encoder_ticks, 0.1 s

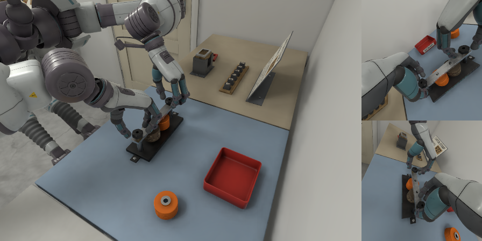R joints 140 52 -95 113 99 -55 1, 701 -85 949, 0 0 -100, 50 87 0, 39, tips 24 28 153, 34 87 154, 9 87 154. L joints 130 47 -82 122 64 -83 65, 702 89 945, -1 1 -100, -99 17 1, 38, tips 21 -28 153, 34 -87 154, 9 -86 154. Torso joints 271. Base. Camera 1019 -400 1373, -36 65 -67, 87 49 0
3641,2638,967,3334,3179,1425,2059,39,24,28,153,34,87,154,9,87,154,3528,2588,1116,3439,2782,1104,2791,38,21,-28,153,34,-87,154,9,-86,154,271,0,0,2048

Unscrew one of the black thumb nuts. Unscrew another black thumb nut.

3671,2635,937,3387,3012,1406,2369,38,22,29,153,34,87,154,9,88,154,3511,2627,1129,3417,2863,1236,2549,38,21,-28,153,34,-86,154,8,-86,154,272,0,0,2048
